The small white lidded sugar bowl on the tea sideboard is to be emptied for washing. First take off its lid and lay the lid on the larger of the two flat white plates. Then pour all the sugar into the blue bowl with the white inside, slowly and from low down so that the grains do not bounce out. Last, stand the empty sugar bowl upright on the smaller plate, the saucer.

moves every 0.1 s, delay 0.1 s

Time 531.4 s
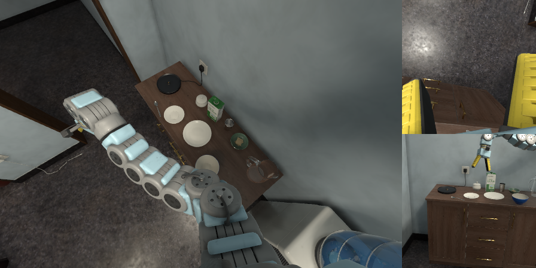C569 R382667310466593486413474541092e445616281

hold
B503500500
B510500500
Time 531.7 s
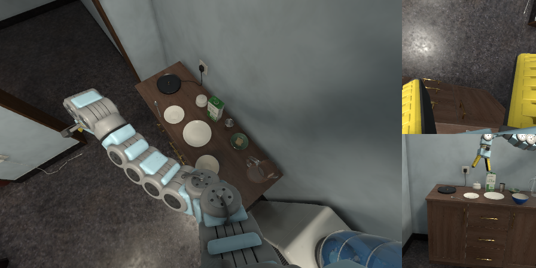C569 R382667310466593486413474541092e445616281

B519500500
B529500500
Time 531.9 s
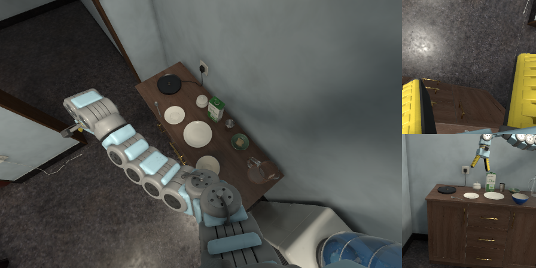C569 R382667310466593486413474541092e445616281

B538500500
B546500500
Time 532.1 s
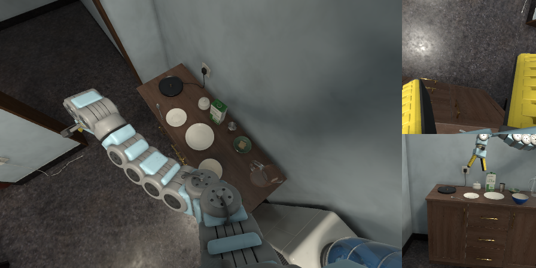C569 R382667310465593486413474541092e445617281

B553500500
B558500500
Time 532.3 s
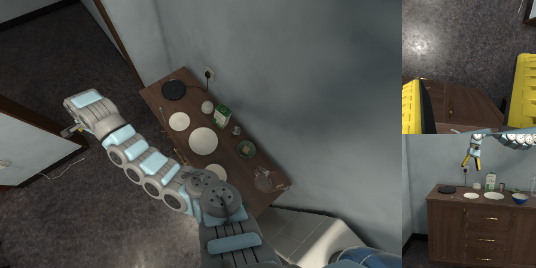C569 R382667310465593486413474541092e445616281

B562500500
B565500500
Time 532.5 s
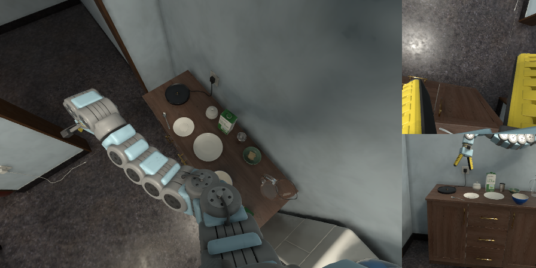C569 R382667310466593486413474541092e447616278

B567499500
B567499500
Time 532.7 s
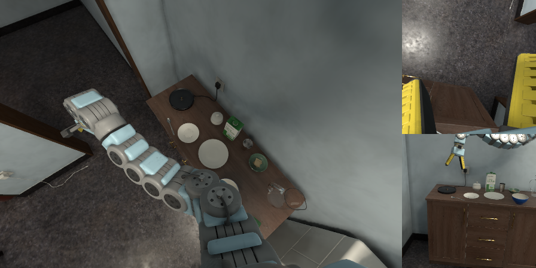C569 R382667310466593486413474541092e447616278

B566500500
B563500500
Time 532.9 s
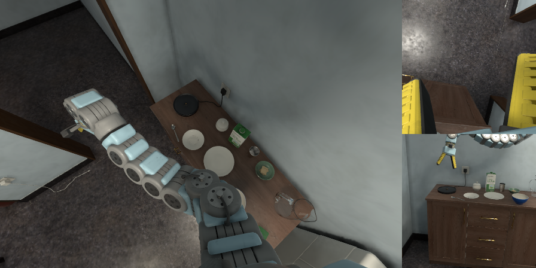C569 R382667310465593486413474541092e445616281

B559500500
B554500500
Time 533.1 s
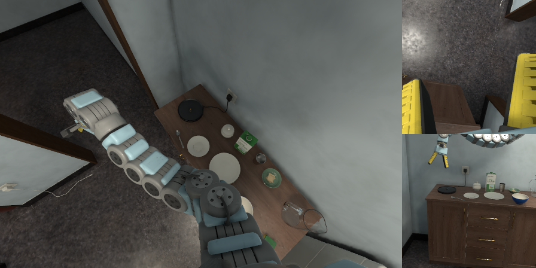C569 R382667310466593486413474541092e447616279

B547500500
B540500500
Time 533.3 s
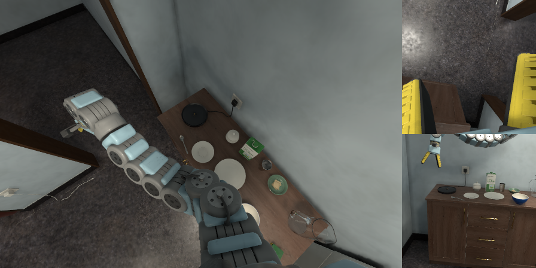C569 R382667310466593486413474541092e445616281

B532500500
B523500500
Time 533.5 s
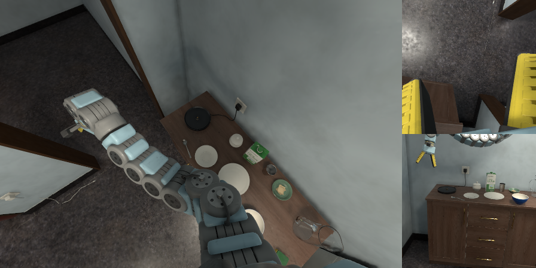C569 R382667310466593486413474541092e446616280

B513500500
hold
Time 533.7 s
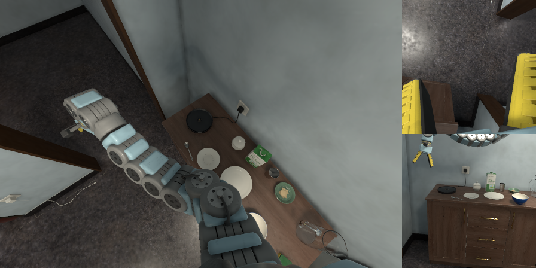C569 R382667310466593486413474541092e445616281

hold
R505504501501498499500e503498502 B500500500
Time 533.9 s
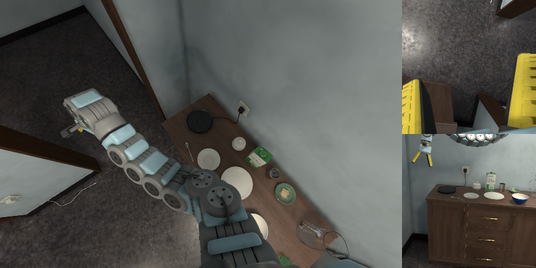C569 R382667310466593486412474541092e445616281

R511508503502495498497e509495505
R522515505503490496500
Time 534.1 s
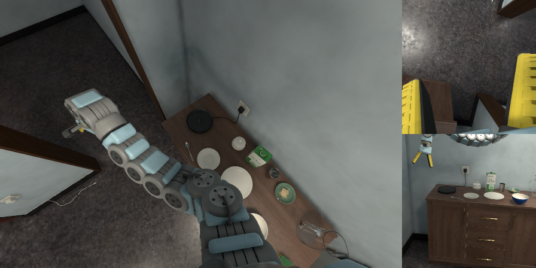C569 R384669311468594486411475538089e447615282

R531521508504486494496
R537528509505482493500
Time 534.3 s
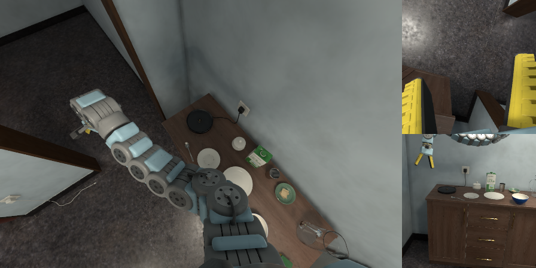C569 R393675313475596486405479524085e449617283

R542532511506480492497e505518493
R544533510506479491500
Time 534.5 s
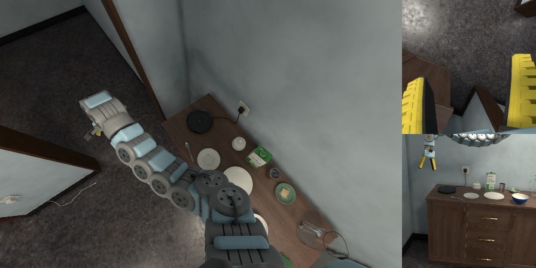C569 R400681315481597487402482511082e451620281

R543532511507479491496
R544533512507479491500
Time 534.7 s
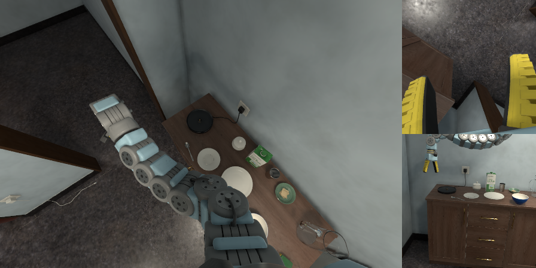C569 R412690318491599490401490490079e452624280

R543533511507479491496
R544532513508479490500
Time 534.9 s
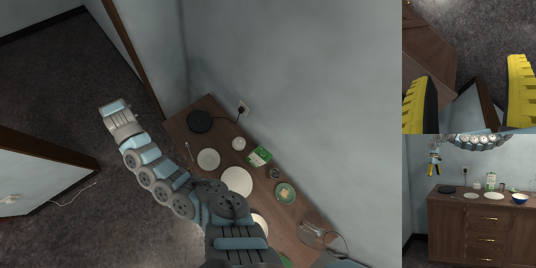C569 R419695320497600493403495478075e453629278

R544532511508479490497
R544532512508480491500
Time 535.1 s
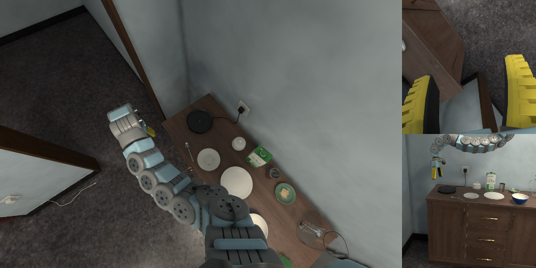C569 R429703323505600499407504462073e454634274

R544533512507480491496
R544532513508479491500
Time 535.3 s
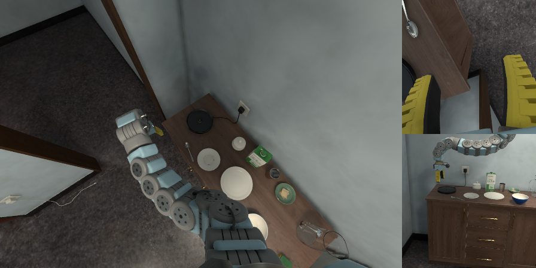C569 R439710325511599504415511449070e456639271

R543531512508479491496
R544529509507480491500
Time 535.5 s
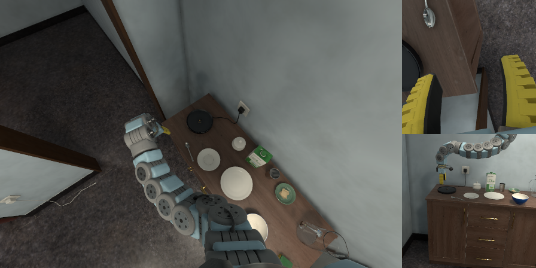C569 R449717328516598511425520436066e459646268

R544523509506480492500
R543517506503482493500
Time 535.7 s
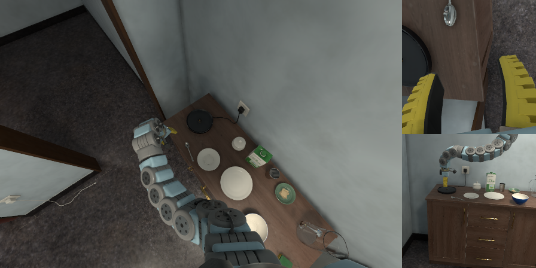C569 R461724330520596518440527424066e462651264

R543509503501484494497e513512489
R542502502499485494500
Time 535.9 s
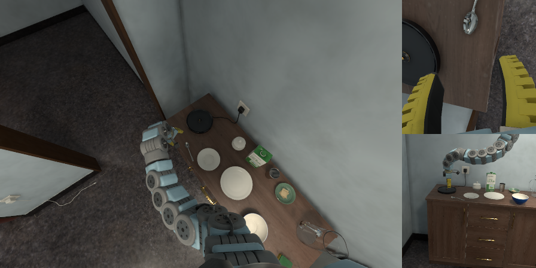C569 R471725331522595521451529418064e465654262

R543499498497485494500
R542497499496486494500
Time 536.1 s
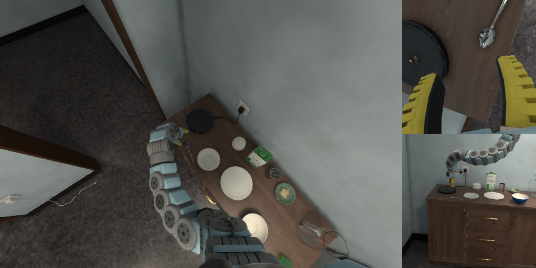C569 R480725330523595521462528412064e468656260

R542497498496487494497
R542497498496486494500
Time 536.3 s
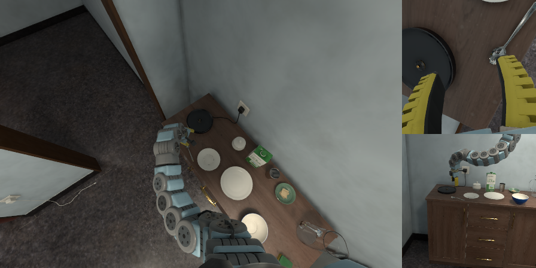C569 R489724330525595520473527407062e471657260

R542497498495486494500
R543497499495486494500
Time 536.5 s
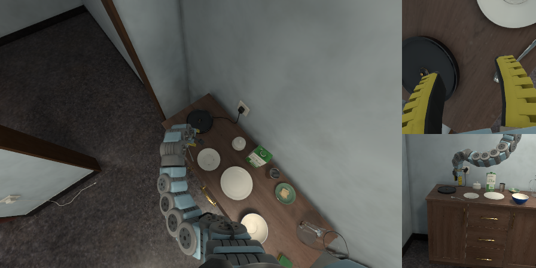C569 R497724329526595519481525405062e475659260

R542497499496486494497e518506501
R543497498496486494500
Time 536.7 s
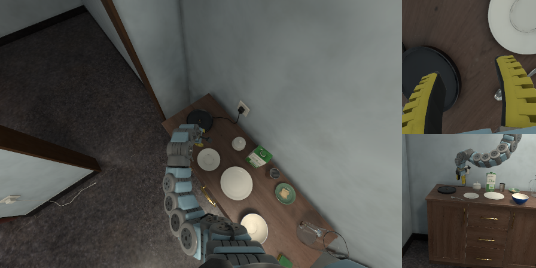C569 R509723329529594519496521402059e479661260

R542496499496486495500
R542497498495486494500
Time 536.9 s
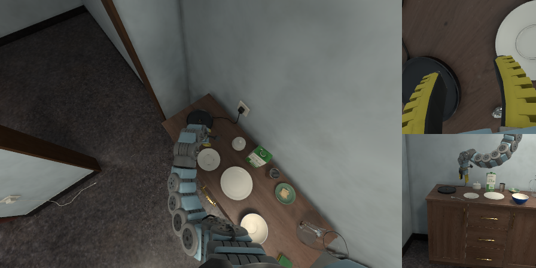C569 R518722328530593520508518402059e485662260

R542498497495487494497
R542498498496487494500
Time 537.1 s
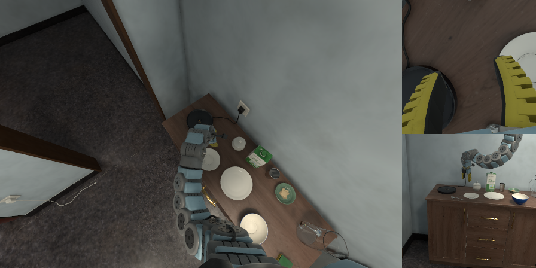C569 R525722328531593519516515402057e490665260

R543497498496486494500e525508501
R543497498495486494500e526507501
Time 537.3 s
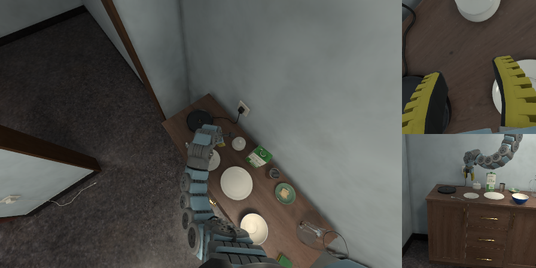C569 R535721328533592520527511404057e496666260

R541498498495486495497e528506500
R537498498496487495500
